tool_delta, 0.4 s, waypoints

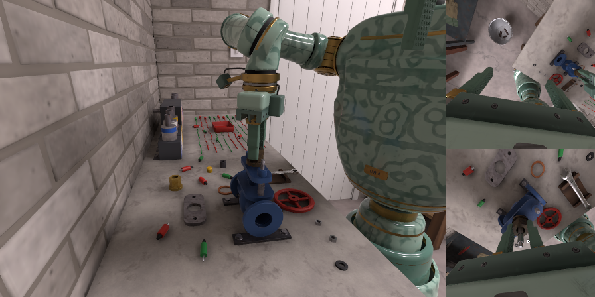R 67 170 444, 0 100 0, 43 0 90, 27. L 198 -21 173, 0 100 0, -48 0 87, 110. Base. Camera 334, 0 35 94, 100 0 0

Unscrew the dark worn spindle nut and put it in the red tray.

R501500498500500397489 L500501500 B500500500
